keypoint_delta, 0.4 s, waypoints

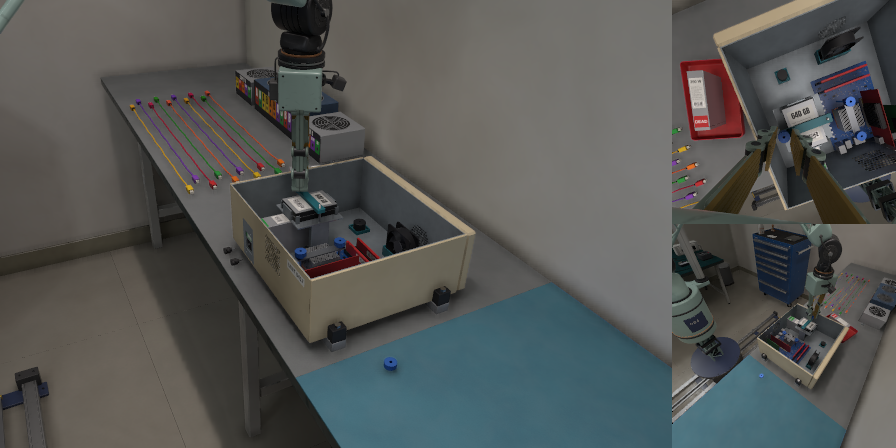R -51 546 1087, 0 100 0, 1 0 -100, 28. Base. Camera 1512, 2 52 85, 100 -5 0

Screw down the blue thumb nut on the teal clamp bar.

R501500500470500489527499509 B500500500
